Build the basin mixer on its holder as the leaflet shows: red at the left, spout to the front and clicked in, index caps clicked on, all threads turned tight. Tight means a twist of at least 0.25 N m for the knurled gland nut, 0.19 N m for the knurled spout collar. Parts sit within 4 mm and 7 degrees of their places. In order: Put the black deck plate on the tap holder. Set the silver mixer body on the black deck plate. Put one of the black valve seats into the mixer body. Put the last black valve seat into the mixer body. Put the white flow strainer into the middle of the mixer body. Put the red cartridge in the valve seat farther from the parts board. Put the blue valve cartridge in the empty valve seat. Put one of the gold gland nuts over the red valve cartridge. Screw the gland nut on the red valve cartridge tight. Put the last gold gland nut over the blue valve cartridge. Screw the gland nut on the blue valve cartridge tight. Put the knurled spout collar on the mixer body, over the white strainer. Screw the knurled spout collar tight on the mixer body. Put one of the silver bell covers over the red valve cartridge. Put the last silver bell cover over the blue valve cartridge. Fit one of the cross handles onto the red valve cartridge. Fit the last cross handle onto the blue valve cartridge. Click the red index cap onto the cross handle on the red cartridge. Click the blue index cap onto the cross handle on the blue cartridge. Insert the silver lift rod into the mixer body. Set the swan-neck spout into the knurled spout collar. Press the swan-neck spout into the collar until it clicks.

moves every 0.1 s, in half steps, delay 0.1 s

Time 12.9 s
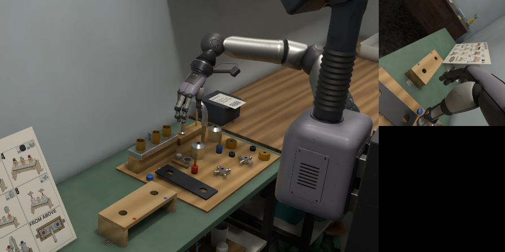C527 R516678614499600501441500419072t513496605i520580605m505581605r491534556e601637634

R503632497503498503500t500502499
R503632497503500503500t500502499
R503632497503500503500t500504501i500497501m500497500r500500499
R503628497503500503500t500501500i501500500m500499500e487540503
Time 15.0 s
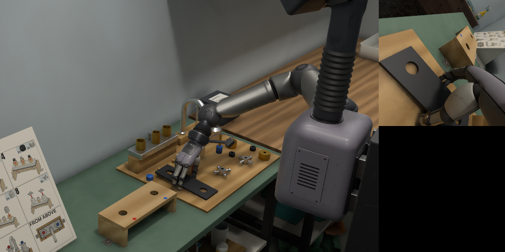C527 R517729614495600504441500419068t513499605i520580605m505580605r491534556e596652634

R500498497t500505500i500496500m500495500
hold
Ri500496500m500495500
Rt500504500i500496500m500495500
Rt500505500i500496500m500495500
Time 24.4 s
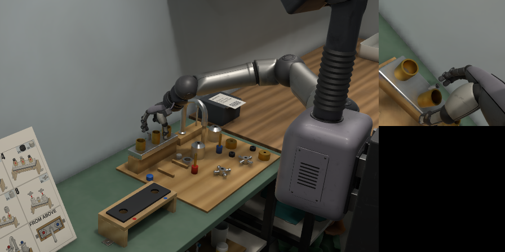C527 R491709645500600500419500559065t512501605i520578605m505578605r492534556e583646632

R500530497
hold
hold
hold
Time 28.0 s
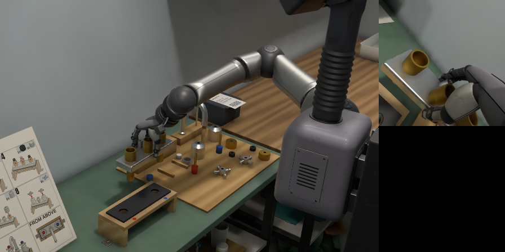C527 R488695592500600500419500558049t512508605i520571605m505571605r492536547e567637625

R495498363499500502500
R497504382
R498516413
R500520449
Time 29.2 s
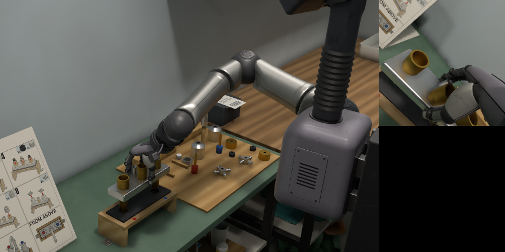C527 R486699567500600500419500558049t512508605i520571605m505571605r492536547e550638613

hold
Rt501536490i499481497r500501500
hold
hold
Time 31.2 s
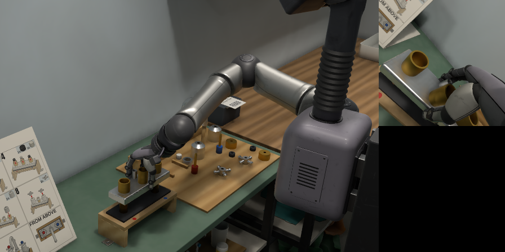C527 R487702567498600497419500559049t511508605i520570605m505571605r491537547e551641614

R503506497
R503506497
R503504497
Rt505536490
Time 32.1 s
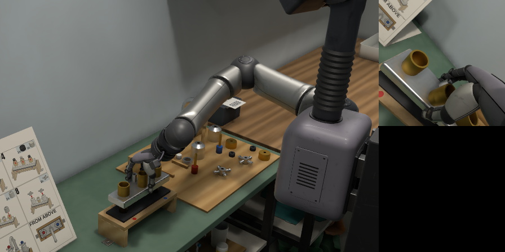C527 R487705567498600497419500559049t512508605i520571605m505571605r491537547e551642614

R503538497
R503536497
R503522497500500500500
R504516498t502528494i499486498m499485497
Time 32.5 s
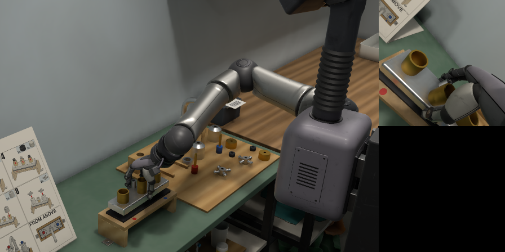C527 R486710567498600497419500559049t513508605i520571605m505571605r491537547e550644613

Rt501510500i500495500m500495500
Rt500499500i500501500m500501500
Rt500498500i500502500m500502500
Rt500497500i500503500m500503500
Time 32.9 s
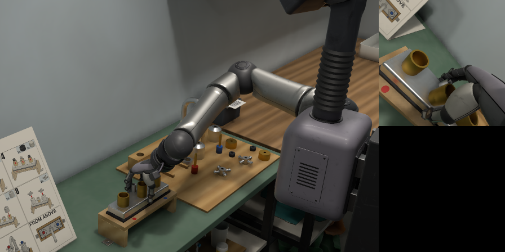C527 R487713567498600497419500559052t512507605i520572606m505572606r491537547e550645613

R501498498t500496500i500504500m500503500
Rt500491500i500510500m500509500r500499504
Rt500494500i500507500m500507500r500497505
Ri500502500m500503500r500498505
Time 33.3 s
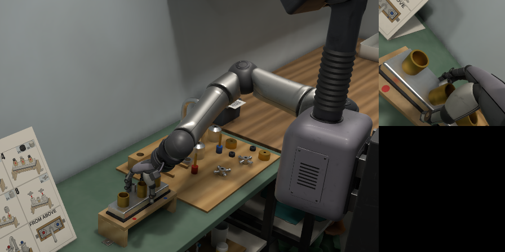C527 R487712567498600497419500559062t512502605i520578606m505577606r492536548e550645613

Rt500501500i500497500m500498500r500499505
hold
hold
Rr500500501
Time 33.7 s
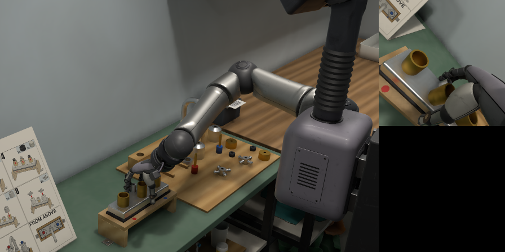C527 R487712567498600497419500559067t512499605i520579606m505579606r492534554e550645613

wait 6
R498500499
hold
hold
hold
R501478498
R505458504500504500500t500503500i500497500m500496500e508484506
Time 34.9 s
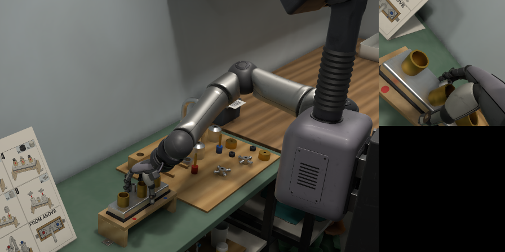C527 R486713567498600497419500559066t512500605i520579606m505579606r492534555e550645613

R521440525500510500500t500510500i500489500m500489500e527476524
R541438551501518498500t500510500m500489500
R563458581501522498500t500510500i500490500m500488500
R578480601501524498500t500509500i500491500m500494500
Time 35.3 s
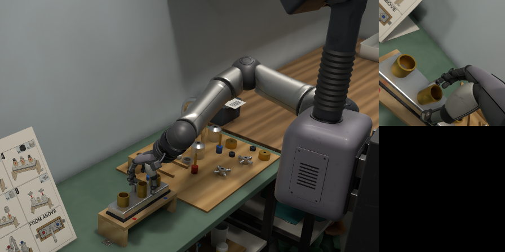C527 R489706570498600497422500562050t512507605i520570606m505570606r492534555e553642616

R587500611501522498500t500509500i500494500m500494500e606500570
R589508616501522498500t500503500i500495500
R591512617501522498500t500503500
R591512617501524498500t500506499i499496499m500496499
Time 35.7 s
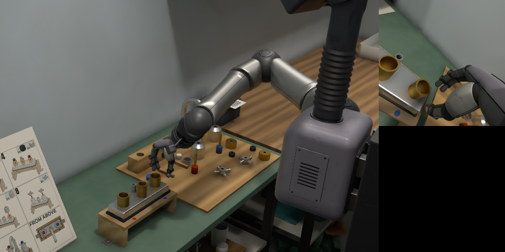C527 R501704587498600498430500571033t513516605i520562606m505562606r492534555e568640626

R592512615501524498500t500502500i500500499m500499500
R592512615501524498500e635516530
R593514614501522498500i500502500m500501500e643524520
R593514614501522498500t500499500
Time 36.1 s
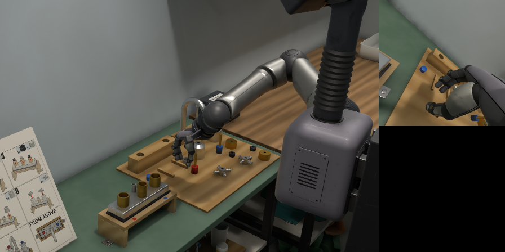C527 R515706605498600498439500580028t512519605i520560605m505560606r492534555e588642633

R595514612503522497500
R593512614501522498500
R595512612501522498500
R595512612501522498500
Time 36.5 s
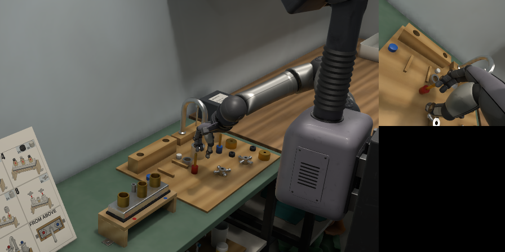C527 R530708623498600499449500586030t512518605i520561605m505560605r492534555e610646634

R597512612501522498500
R597512612501520498500
R599512610501520498500
R597512612501520498500
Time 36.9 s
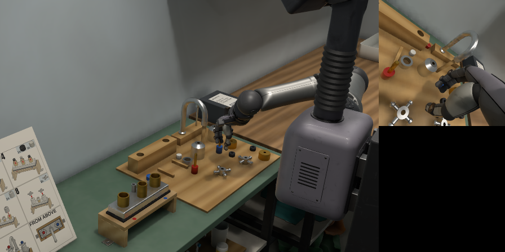C527 R545710641499600499460501591030t512518605i520561605m505560605r492534555e629650628

R597512612501522498500
R596514611503522500500
R592522605503522500500
R584532596501520498500
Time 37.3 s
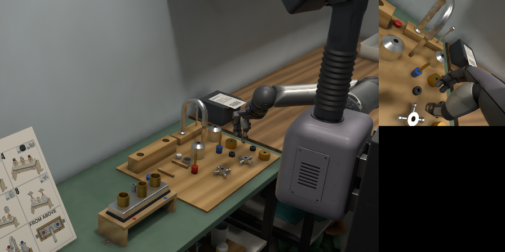C527 R560712659499600499470501595030t512518605i520561605m505560605r492534555e641654621

R563544571501516498500
R539548544
R518538519
hold
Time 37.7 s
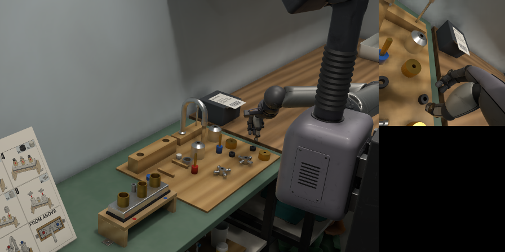C527 R571718672500600500479500598030t512518605i520561605m505560605r492534555e644655619

hold
hold
hold
hold
hold
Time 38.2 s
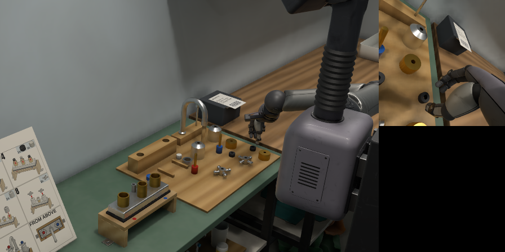C527 R572721673500600500480500598030t512518605i520561605m505560605r492534555e643655619

hold
R497498497
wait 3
R497510500
R497522500
R497532500501498498500
R497536500
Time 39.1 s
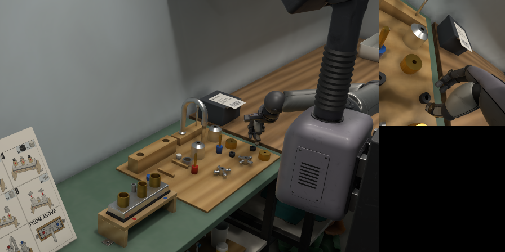C527 R572722673500600500480500598030t512518605i520561605m505560605r492534555e643655620

R497532500
R498526499500500500500
R498516499
hold
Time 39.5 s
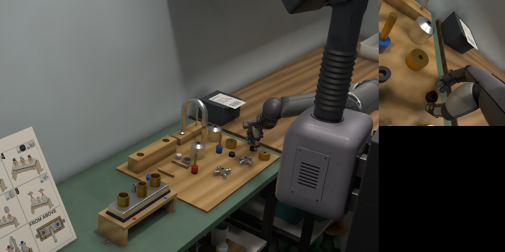C527 R571727673500600500479500598030t512518605i520561605m505560605r492534555e641654621

hold
hold
hold
Rt500506500i500496500m500495500
hold
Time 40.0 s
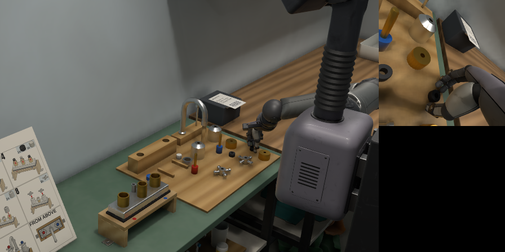C527 R571729673500600500479500598030t512518605i520561605m505560605r492534555e640654622

Rt500506500i500496500m500495500
Rt500505500i500496500m500495500
Rt500505500i500496500m500495500
Rt500505500i500496500m500495500
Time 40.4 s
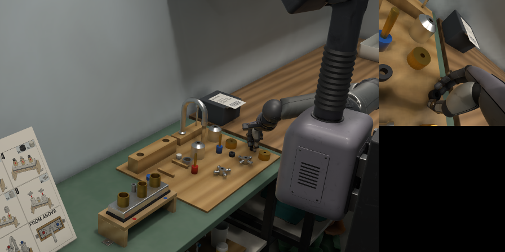C527 R571729673500600500479500598017t513525605i520556605m505554605r492534555e640654622

Rt500501500i500496501
Rt500505499i500499500m500498499
Rt501509497i499498499m500497498r500500498
R498500499
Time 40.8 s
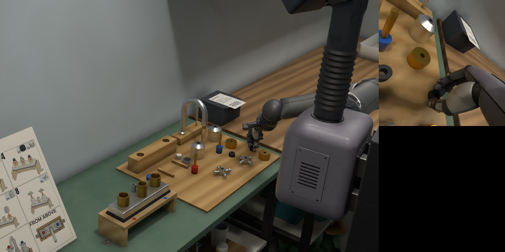C527 R571729673500600500479500598014t512526605i520554606m505552606r492534555e640654622

R495492493t501510497i499495498m500495498r500500498
R487480484r500500498
R470468463500498500500r500500498
R449462436500496500500i500495499r500500498
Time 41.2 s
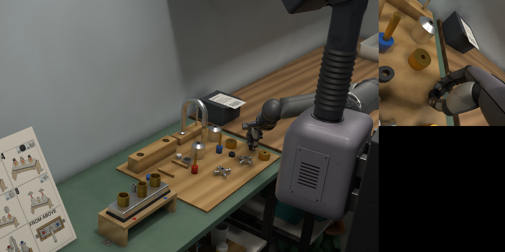C527 R571727672500600500479500598013t513527605i520554605m505552605r492534552e640654622

R429460409
R416458394500494500500r500500498
R411458387500494500500
R409458386500494500500
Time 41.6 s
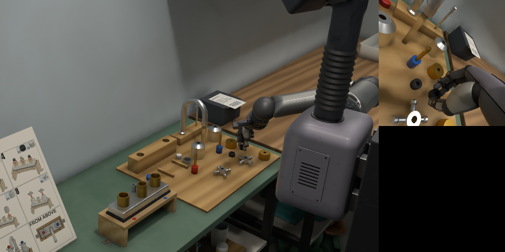C527 R560721659500600500477500597013t513527605i520554605m505552605r492534550e638654623

R409460383500494500500r500501499
R409460383500494500500
R408460382498494499500
R409460383498494499500e376470533
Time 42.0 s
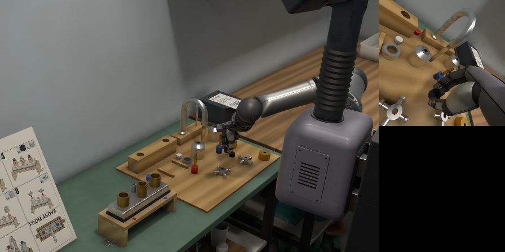C527 R546715641500600501474499596013t513527605i520554605m505552605r492535549e626650629

R408462382498494499500e366470526
R409464380500494500500e359472515
R409464380500494500500e355470504
R408464382500494500500e351470490
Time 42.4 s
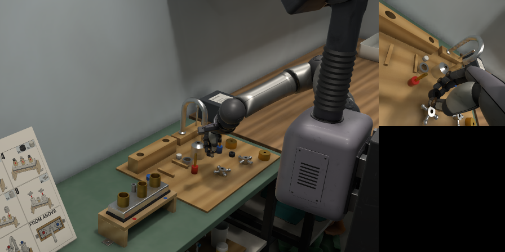C527 R532709623500600500471500596013t513527605i520554605m505552605r492535549e606645634

R408464382500494500500e351472478
R408466382500492500500e352472463
R409468380e355476450
R409468380500494500500e363482441
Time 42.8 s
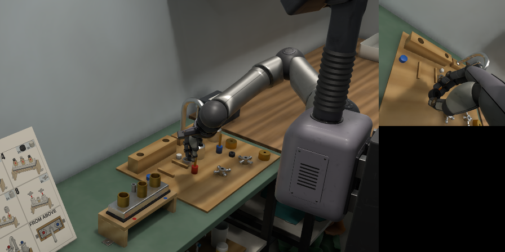C527 R517704605500600501467499595013t513527605i520554605m505552605r492535549e582640632

R409470380500494500500e370488431
R407470379499494502500e379490423
R407472379499494502500
R407470379499494502500e394472399
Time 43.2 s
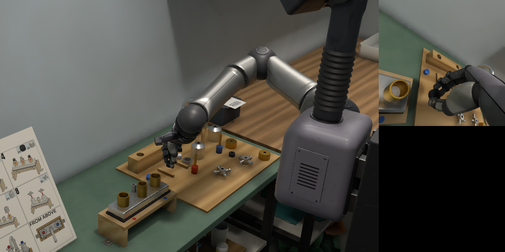C527 R503699587500600501465500594013t513527605i520554605m505552605r492535549e561637622

R409470380500494500500e403472391
R409470380500492500500e414480390
R410478382e422496386
R414492387499494502500e433510389
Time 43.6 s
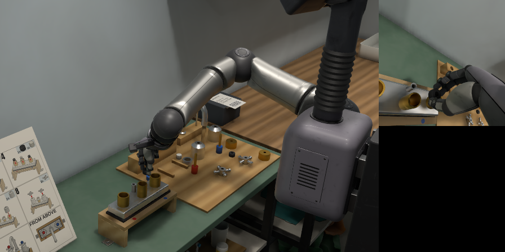C527 R488695569501600501462500592013t513527605i520554605m505552605r492535549e545634606

R429512407499494502500e445520402
R452532435e463530431
R475536464
R491528485
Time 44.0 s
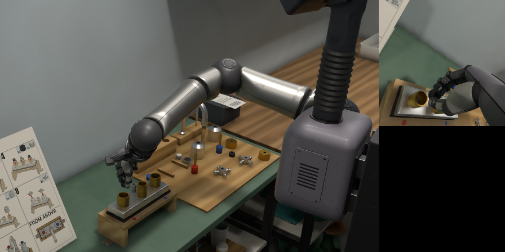C527 R477697555501600500459500591013t513527605i520554605m505552605r492535549e536636590

R498514496
hold
hold
hold
hold
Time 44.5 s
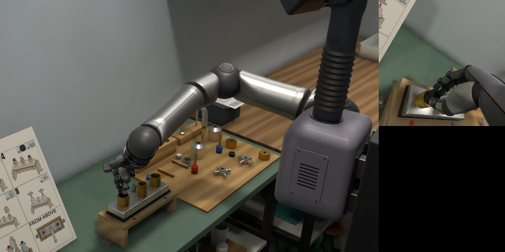C527 R477700554500600500459500591013t513527605i520554605m505552605r492535549e535638588

hold
R503498500
hold
hold
Rt501508498i498494499r500501499
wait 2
R504500498
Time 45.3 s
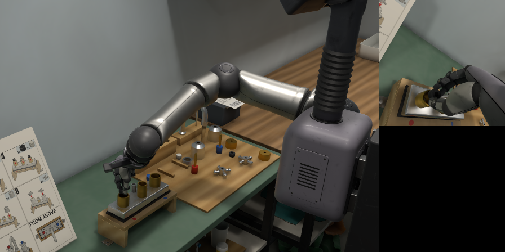C527 R477700554500600500459500591013t513527605i520554606m505552605r492536548e535638588

R505502497
R505508497
R504512498
R503516497
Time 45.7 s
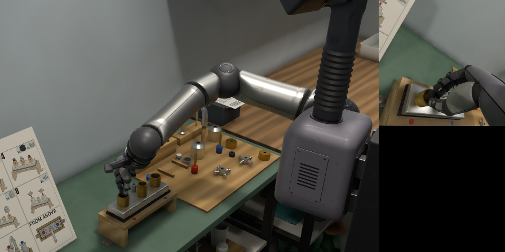C527 R477700554500600500459500591013t513527605i519554606m505551605r492536548e535638588

R501516498
R501512498
hold
hold
